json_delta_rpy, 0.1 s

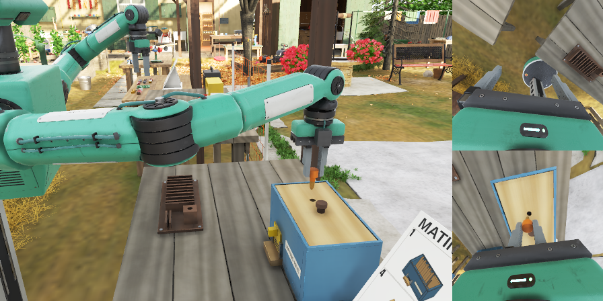R 773 -295 235, -1 0 -100, 100 -9 -1, 23. L 382 461 381, 0 0 -100, 34 -94 0, 110. Base. Camera 410 -1004 576, 20 92 -35, 98 -21 -1

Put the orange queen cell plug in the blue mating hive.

{"right": {"position": {"x": -0.4, "y": -0.1, "z": -1.1}, "grip": 0.17}}
